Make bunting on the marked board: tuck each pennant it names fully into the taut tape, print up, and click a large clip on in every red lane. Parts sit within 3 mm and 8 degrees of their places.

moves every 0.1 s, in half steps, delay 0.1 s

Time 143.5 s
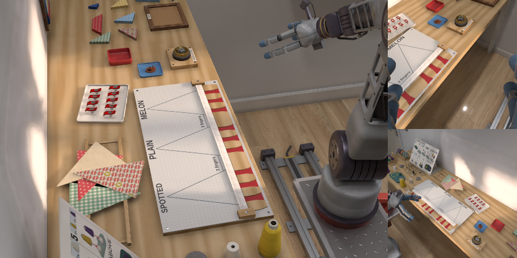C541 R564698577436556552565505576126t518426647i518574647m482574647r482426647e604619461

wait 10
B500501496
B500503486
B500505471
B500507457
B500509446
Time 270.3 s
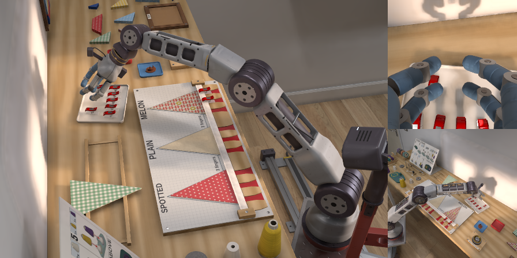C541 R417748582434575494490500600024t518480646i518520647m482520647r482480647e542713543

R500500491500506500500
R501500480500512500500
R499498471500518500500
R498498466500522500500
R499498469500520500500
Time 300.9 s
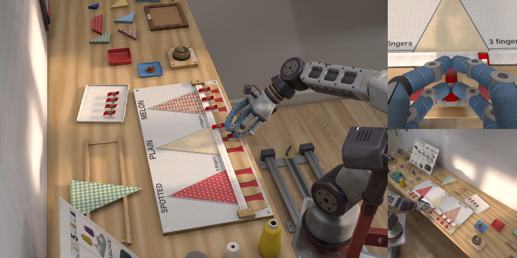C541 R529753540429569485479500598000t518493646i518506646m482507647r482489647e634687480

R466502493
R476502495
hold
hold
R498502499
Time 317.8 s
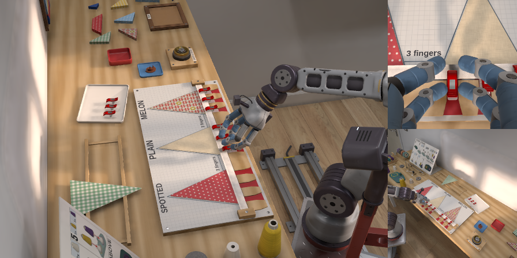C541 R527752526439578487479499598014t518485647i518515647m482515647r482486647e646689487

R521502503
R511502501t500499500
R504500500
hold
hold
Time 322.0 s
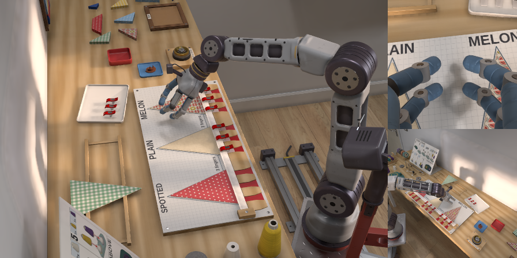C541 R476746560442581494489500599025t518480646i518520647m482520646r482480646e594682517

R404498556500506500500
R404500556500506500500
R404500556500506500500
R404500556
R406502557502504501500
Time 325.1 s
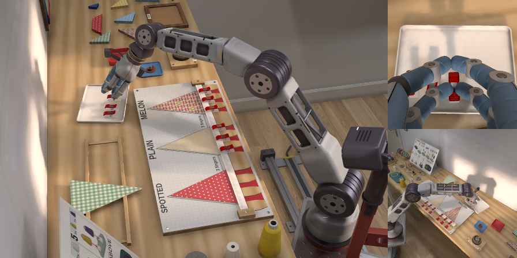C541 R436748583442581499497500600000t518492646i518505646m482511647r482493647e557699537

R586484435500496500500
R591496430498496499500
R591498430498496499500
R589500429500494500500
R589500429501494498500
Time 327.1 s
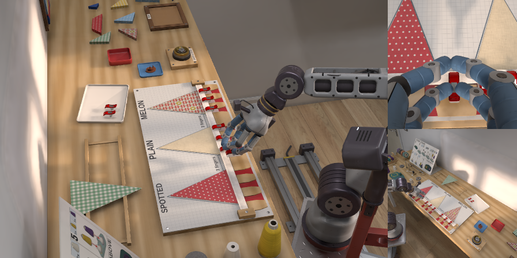C541 R529746511442581489480499598000t518492646i518505646m482511647r482493647e657692498

R535516473
R515512487t500502499
hold
hold
hold
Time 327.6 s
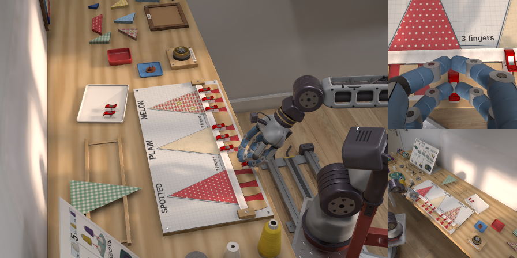C541 R538749505443581489480500598000t518492646i518505646m482511647r482493647e668697502

R513510502
R526520501
R523522502
R513518502
R500512500
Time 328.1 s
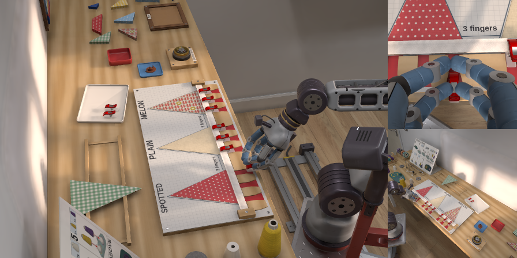C541 R542752505443581488480500598000t518492646i518505646m482511647r482493647e671700501

R486504498
R471502495
R461502493
R458502491
R460500492
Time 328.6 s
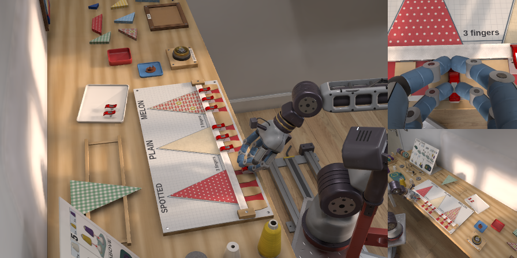C541 R537753504443582489480500598000t518492646i518505646m482511647r482493647e667697503

R468500493
R476500495i500497498
R488500497
hold
hold
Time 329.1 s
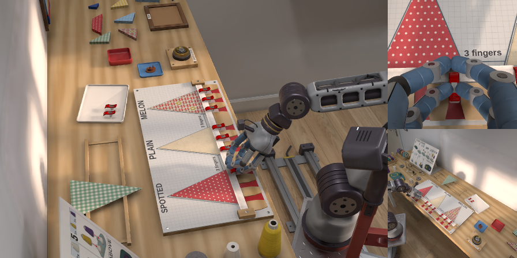C541 R530753502443582489480500598000t518492646i518505646m482511647r482493647e659692506

hold
R500498500t500501500i500498499m500495498r500503498
R500496500t500497500i500504500m500499499r500498499
R500496500t500493501i500508501m500503500r500494500
R504494502i500508501m500504500r500493500
R510490503
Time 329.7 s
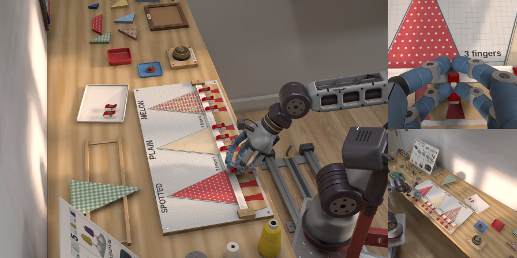C541 R530753502443581488480500598003t518490646i518508646m482511646r482491646e659692506

R520494505
R530500508
R528502507
R522502506
R512502503
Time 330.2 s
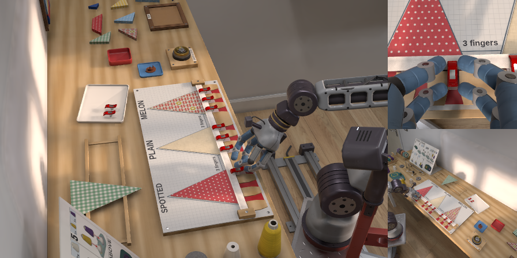C541 R535752504443581488480500598013t518485647i518514647m482514647r482486647e665696504

hold
hold
hold
R500502500t500504500i500496500m500496500r500504500
R500506500t500505500i500494500m500495500r500505500
R500510500t500505500m500495500r500505500
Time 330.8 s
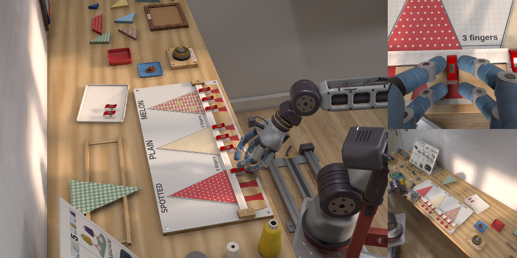C541 R537753504443581488480500598007t518488647i518512647m482512647r482488647e666696503

R499512502t500505500i500494500m500495500r500505500
R496510500t500505500i500494500m500495500r500505500
R492504498t500505500m500495500r500505500
R490500497t500504498i500494497m500495498r500505498
R490500497t500505497i500492496m500493497r500507497
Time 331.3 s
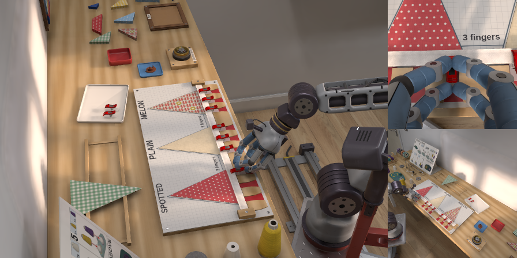C541 R536754504443581488480500598000t518493647i518507648m482507647r482493647e665696503

R490500497t500505498
R490500497
R490500497
R486502498
R484500497
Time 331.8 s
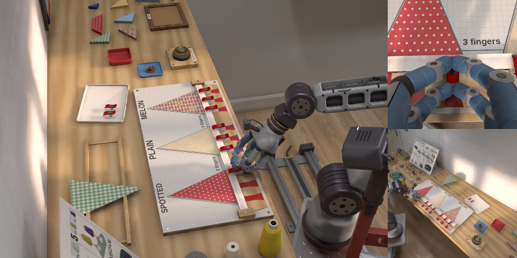C541 R534755504444582489480500598000t518494647i518506647m482506646r482494646e663694504

R500500500500500500500t500504498i500494497r500505498
R500500500499500502500m500495498
hold
Rr500505498
Rt500503498i500494498
Rr500504498
R502498501499500502500i500495498m500496498
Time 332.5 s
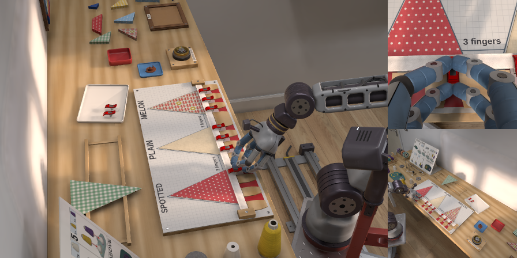C541 R534754504444582488480500598000t518494647i518506647m482506646r482494646e663694504

R510490503t500498499i500501498m500501499r500498499
R512480508t500490500i500510500m500510500r500490500
R491466520t500485500i500515500m500515501r500485501
R459460534500502500500i500514501m500513501r500487501
R432472550500506500500t500494500
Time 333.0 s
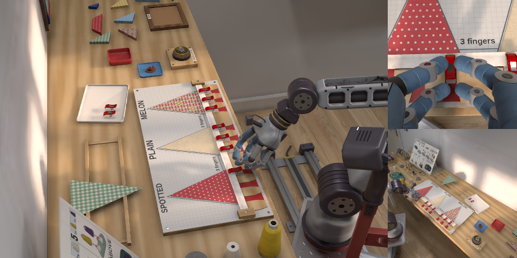C541 R534750506443581488480500598012t518485646i518513646m482513646r482487646e663695501

R416490560500506500500i500503500
R410500563500508500500r500499500
R410500563502508501500
R410498563501510503500m500499500r500501500
R411500562499510502500t500501500i500499500
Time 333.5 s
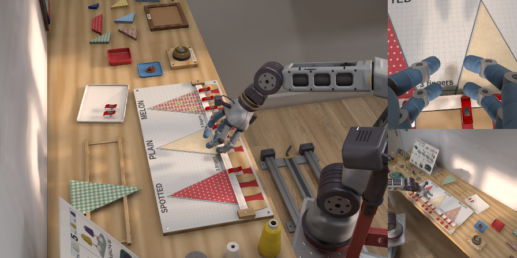C541 R513746521443582491485500599026t518479646i518521647m482521647r482479647e638685500

R411500562501510503500
R411500562502510501500
R410498563502512501500
R410498563499512502500
R411498562499510502500
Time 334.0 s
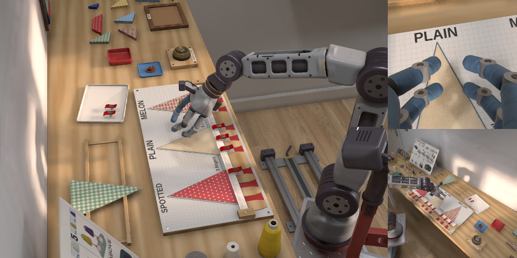C541 R486746540442581497496500600024t518480646i518520647m482520647r482480647e607680509

R411500562502510501500
R410500563502510501500
R410500563501510503500
R410500563501510503500
R411498562501510503500
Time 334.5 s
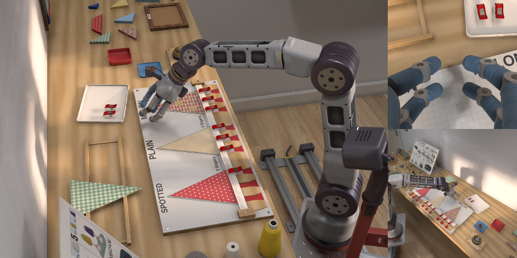C541 R464746555442581502504500600024t518480646i518520647m482520647r482480647e587683518

R410500563499508502500
R410502563500506500500
R413506561
R422506552501502503500
R443506540
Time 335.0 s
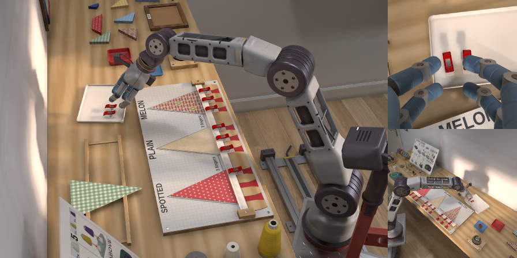C541 R440746572442582505510501600024t518480646i518520647m482520647r482480647e562694530

R466504524
R486502511
hold
hold
R500500500
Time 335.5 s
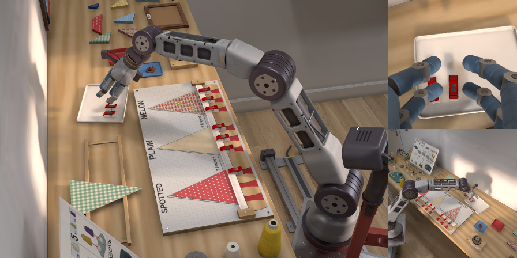C541 R432747578441581506511500599024t518480646i518520647m482520647r482480647e554700534

R500506500t500503500i500496500m500496500r500504500
R500516500t500504500i500495500m500495500r500505500
R500528500501502498500t500504500i500495500m500495500r500505500
R500536500t500504500i500495500m500495500r500505500
R500532500501502498500t500504500i500495500m500495500r500505500
R502522501t500504500i500495500m500495500r500505500
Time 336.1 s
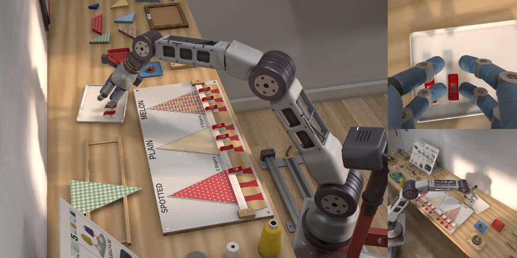C541 R432753578442581507512500599013t518485646i518514647m482514647r482486647e554700534

Rt500504500i500495500m500495500r500505500
Rt500504500i500495500m500495500r500505500
R500500500t500504500i500495500m500500499r500501500
R500502500t500504501i500495500m500501500
Rt500504501
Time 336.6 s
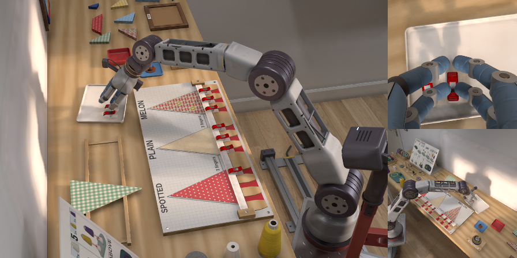C541 R432755578442581507512500599001t518491646i518508647m482510647r482490647e554700534

Rt500501500i500498499m500499500r500502499
R500500500t500506497i500490496m500490497r500510497
R500488500t500507496i500489495m500489496r500512496
R504472495t500504498i500493497m500494498r500507498
R525456481500498500500
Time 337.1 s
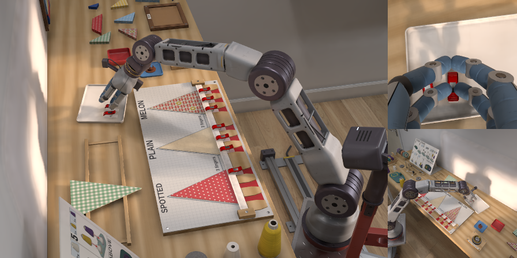C541 R432754578443582507512500599000t518493647i518505647m482509647r482491647e554700534

R547448462500496500500
R568462446500496500500
R579482436500494500500t500503498
R586494432500494500500
R586498432498494499500i500495498
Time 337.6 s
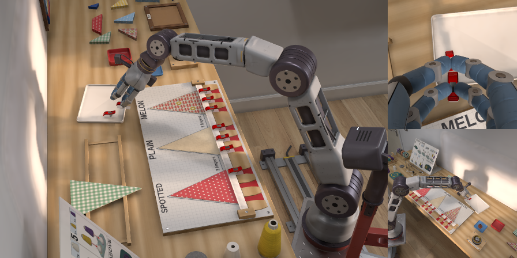C541 R445745567442581505509500600000t518493647i518505647m482509647r482492647e568691526

R586500432499492497500
R585500434501490498500
R585500434500490500500
R585500434498492499500
R586500432499490497500t500503499
